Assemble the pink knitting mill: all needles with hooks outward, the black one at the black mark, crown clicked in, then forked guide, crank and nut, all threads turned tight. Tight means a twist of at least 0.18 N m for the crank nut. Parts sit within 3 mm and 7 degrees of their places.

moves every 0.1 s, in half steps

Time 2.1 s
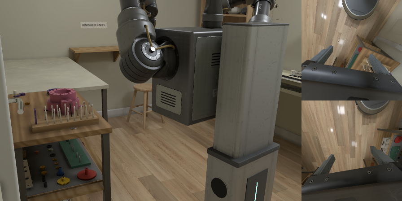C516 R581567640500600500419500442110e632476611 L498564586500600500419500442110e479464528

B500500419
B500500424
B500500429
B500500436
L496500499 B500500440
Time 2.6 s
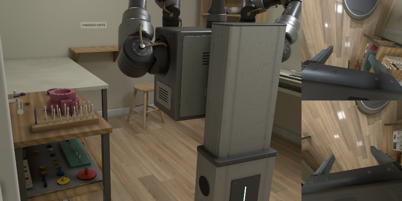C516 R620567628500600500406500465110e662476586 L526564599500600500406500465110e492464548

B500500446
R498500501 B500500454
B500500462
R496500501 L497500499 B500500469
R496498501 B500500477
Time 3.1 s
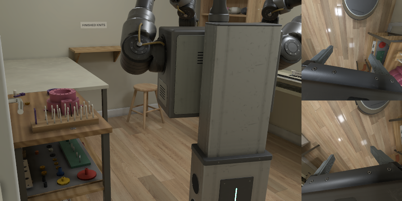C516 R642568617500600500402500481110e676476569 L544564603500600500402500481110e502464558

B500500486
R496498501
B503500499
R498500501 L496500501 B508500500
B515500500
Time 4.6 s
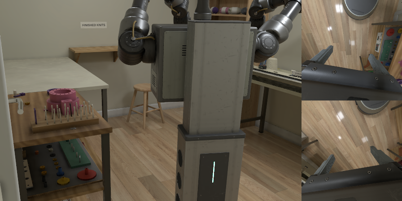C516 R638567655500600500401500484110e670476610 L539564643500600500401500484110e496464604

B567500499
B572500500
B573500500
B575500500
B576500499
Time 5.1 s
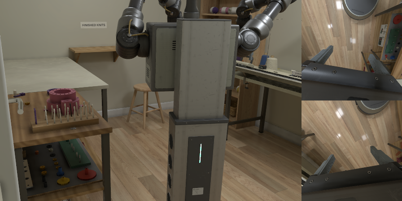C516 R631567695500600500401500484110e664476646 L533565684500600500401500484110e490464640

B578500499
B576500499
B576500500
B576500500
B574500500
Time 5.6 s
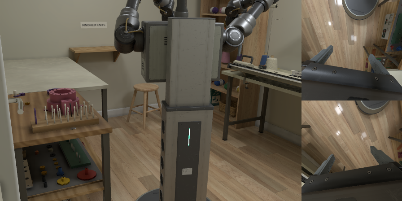C516 R625567735500600500401500484110e658476686 L527564723500600500401500484110e484464680

B572500499
B569500499
B567500499
B564500500
B559500500
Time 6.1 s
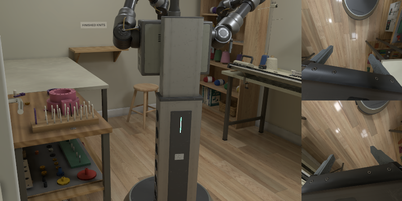C516 R619568770500600500401500484110e652476721 L521565759500600500401500484110e478464716

B556500500
B551500499
B547500499
B542500500
B536500500
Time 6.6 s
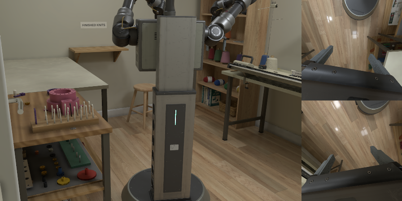C516 R616567794500600500401500484110e648476747 L517564783500600500401500484110e474464742

B530500500
B525500500
B518500500
B512500500
B506500500
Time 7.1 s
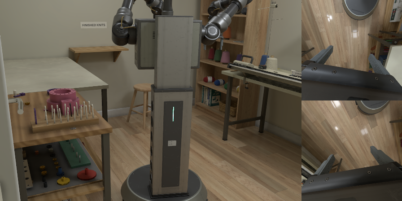C516 R614568808500600500401500484110e646476758 L515565797500600500401500484110e472464754

B502500502
B501500506
B502500513
L498500501 B503500519
B504500525
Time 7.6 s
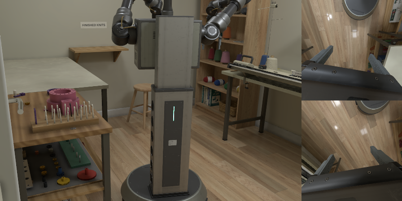C516 R610567811500600500402500481110e644476763 L512564797500600500402500481110e470464753

R496500501 B505500531
L497500499 B507500536
B508500542
B508500547
R497500503 L498500501 B509500553
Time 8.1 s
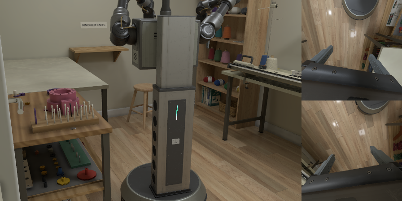C516 R590567825500600500405500468110e631476782 L495564798500600500405500468110e460464748

B510500556
B511501561
B511501567
L497500499 B512501571
B513501572
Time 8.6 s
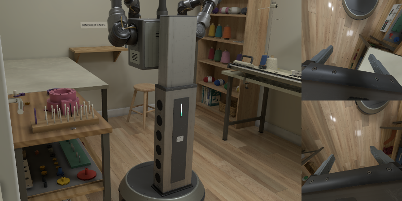C516 R554567842500600500415500447110e604476809 L468564793500600500415500447110e446464737

B514501576
B514501579
R497500499 B515501582
B515501585
B515501586
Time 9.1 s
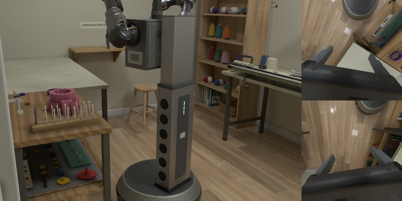C516 R510567850500600500432500427110e562476833 L440564781500600500432500427110e431464718

B515501588
B516501589
B516501589
B516501589
B516501589
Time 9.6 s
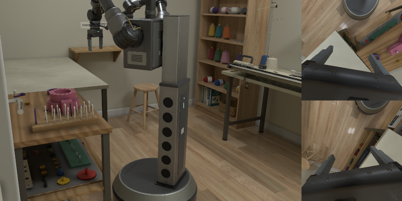C516 R450568843500600500461500408110e510476844 L408564753500600500461500408110e422464694

B516501589
B516501589
B515501585
B515501584
B514501582
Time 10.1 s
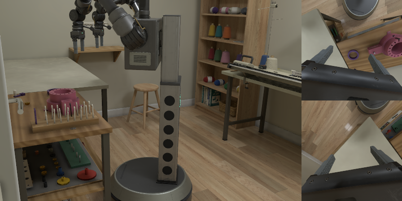C516 R402568819500600500492500400110e458476839 L390564721500600500491500400110e421464669

R502498499 B514501580
B513501576
B513501572
B512501568
B512501563
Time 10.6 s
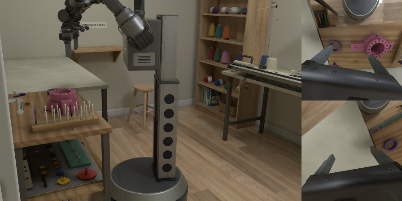C516 R371567790500600500517500401110e416476821 L383564692500600500517500401110e427464648

B511501559
R503500501 B510501554
B509501550
B508501545
L501500502 B507501539
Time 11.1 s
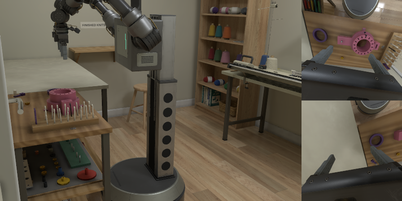C516 R350567759500600500538500407110e390476802 L383564666500600500538500407110e435464634

B506501533
R501498502 B505501527
L501498502 B504501522
B503501516
R501500504 L501498502 B502501510
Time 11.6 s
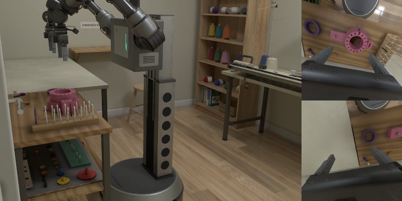C516 R343567744500600500546500411110e379476791 L385564655500600500546500411110e439464628

B500501504
L501500502
hold
hold
hold
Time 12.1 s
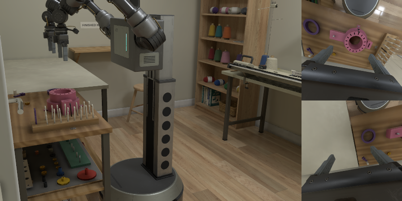C516 R343567744500600500547500412110e379476791 L385564655500600500547500412110e440464628

hold
hold
hold
B500500500
R501500502
R502498506500502500500
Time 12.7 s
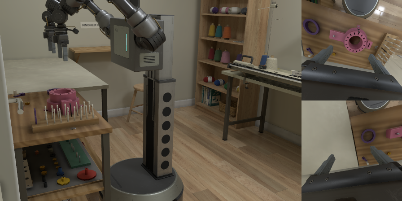C516 R342567744500600500547500412110e379476791 L385564654500600500547500412110e440464628

R502498512498504501500
R503496518497504499500
R504496526496506499500e516500524
R506496532495508497500e520500529
R508496533495508497500e521506535
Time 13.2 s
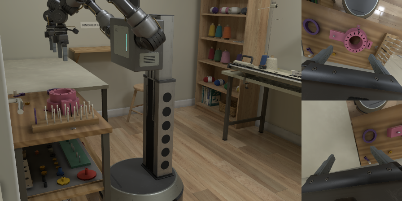C516 R343567749501600497543497410110e382476797 L385564654500600500547500412110e440464628

R512498538492510496500e524512543
R515502541491512497500e529514547
R518504543490512495500e531518551
R521508542487510493500e531524553
R525512538487510492500e532528555
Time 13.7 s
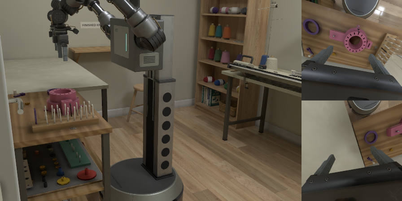C516 R347567760504599488534487407110e389481810 L385564654500600500547500412110e440464628

R529516533485510492500e532536557
R534520527482510491500e532544557
R538526520479508488500e531554557
R539530511477506486500e525560553
R540534500477502486500
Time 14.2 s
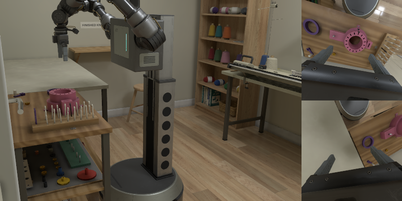C516 R356573766512595470524468408110e398494824 L385564654500600500547500412110e440464628

R542536487474500485500
R544538474472496484500e509582537
R543534463472492486500e503584530
R546532452472488484500e491586519
R547528441472486484500e484586509
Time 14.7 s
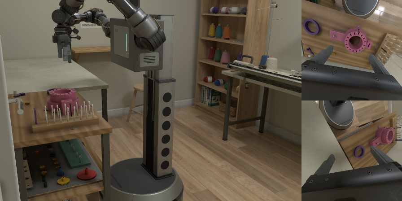C516 R367582759526582449522443421110e399515833 L385564655500600500547500412110e440464628

R548524433472482484500e475588501
R548518426472476486500e465584488
R549510422473472487500
R551506421475470487500e453568471
R549500422478468490500e444558461
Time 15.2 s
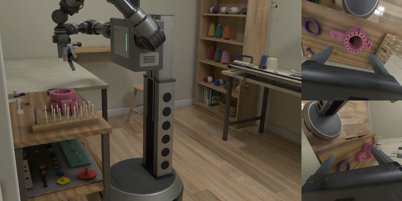C516 R380587740548563439528423443110e390535830 L385564654500600500547500412110e440464628

R542496426485470492500e436546451
R533498431491474492500e435526445
R525500438498478494500e440514441
R516500443505482496500e439500438
R513502448510484499500e442490434
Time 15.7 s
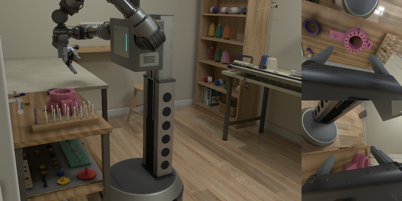C516 R388587722564556448535418455110e374542815 L385564654500600500547500412110e440464628

R510502453514486504500e444478434
R505502461515486508500e448468435
R493504471517488514500e456458438
R478508477519492519500e461450443
R466510485520498525500e474440450
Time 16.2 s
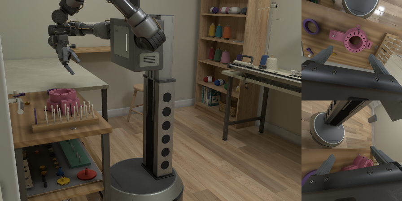C516 R388588713565566463546427449110e361533799 L385565654500600500547500412110e440464628

R455508491522500529500e478434450
R449504497522500531500e482436455
R446498500521502533500e489430459
R443496505519502534500e496430461
R442490510518504532500e501432464
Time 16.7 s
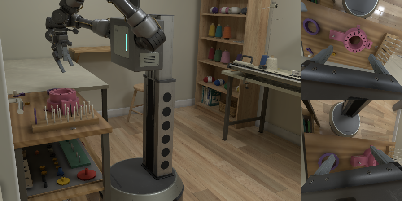C516 R375589712544587478562452437110e357515787 L385564654500600500547500412110e440464628

R443486512518504530500e504434467
R446482515515504529500e508440472
R447480517515504529500e510444478
R451478517514506525500e512448479
R455478516512506524500e513454481
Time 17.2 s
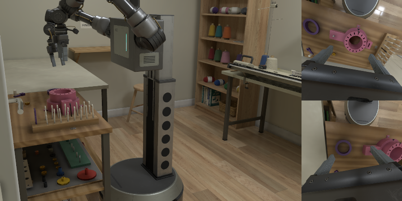C516 R361585716520598490568479430110e359500781 L385564654500600500547500412110e440464628

R459478515511504522500e512458486
R465478515510504518500e511466488
R473480513507504515500e512470490
R478484511505502511500e510476493
R483488507505502509500e507482496
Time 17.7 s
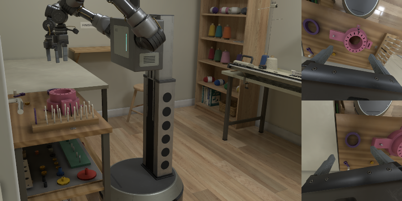C516 R351579720503600499567497426110e362491778 L385564654500600500547500412110e440464628

R491494505e505490494
R496496501
R500498500501500502500
R500500500
hold
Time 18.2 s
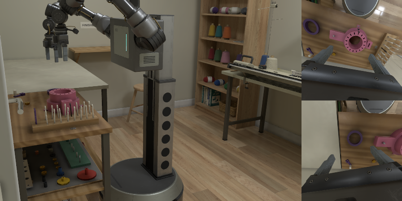C516 R349578720500600500566500425110e363490778 L385564654500600500547500412110e440464628

L500500500500500500460
L503504489500496500460
L508510472500488500460
L516520443500470500500
L523528413500448500460
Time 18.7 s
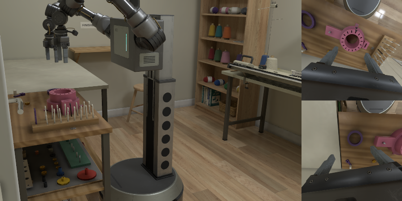C516 R349578721500600500566500425110e363490778 L387567646500600500560500420074e440464623

L530536394500434500460e507524395
L530538390500428500460e507542374
L530540388500428500467e511556367
L531540385500426500500e520564370
L531544392500428500500e524562390
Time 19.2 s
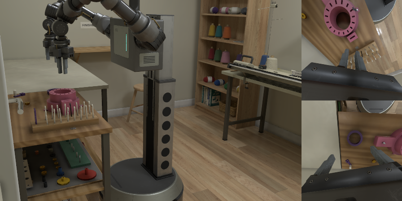C516 R349578720500600500566500425110e363490778 L394576620500600501594500466020e443476592

L530552394500428500500e527562406
L526564402498428501500e522572411
L522576411498428501500e518578423
L520578429500436500500e514578437
L514572445500446500500e511576448
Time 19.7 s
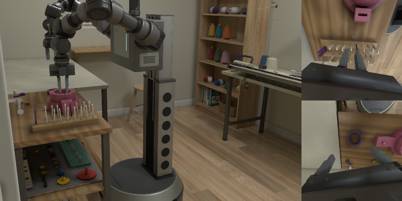C516 R349578720500600500566500425110e363490778 L401596595500600501594500533020e449494570

L509550468500464500500
L507532481498482501500
L504516492498494501500
hold
hold
hold
